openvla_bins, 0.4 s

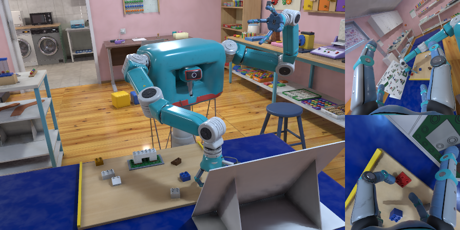R 141 244 1027, 7 92 38, -98 13 -13, 41, tips 0 -27 111, 95 0 110, 0 27 111, -92 0 112. L 386 -375 1252, -74 35 -57, -67 -43 61, 126, tips 0 73 123, 73 0 123, 0 -73 123, -73 0 123. Base. Camera 658, -6 -93 -37

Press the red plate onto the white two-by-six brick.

129 135 131 128 128 128 84 128 128 128 128 128 128 128 128 128 128 128 128 128 128 128 128 128 128 255 128 128 128 128 128 128 128 128 128 128 128 128 128 128 128
